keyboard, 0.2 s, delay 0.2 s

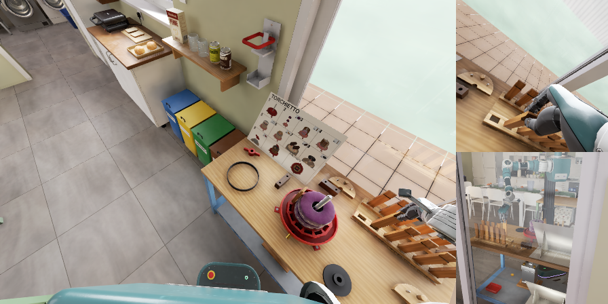R 622 643 180, 0 100 0, 79 0 62, 5, tips 13 35 125, 24 52 126, 6 56 125, -10 41 57, -22 41 52. Base. Camera 827, 0 81 58, 100 0 0

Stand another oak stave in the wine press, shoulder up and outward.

> a40 r9 w33 e18 l2 x5
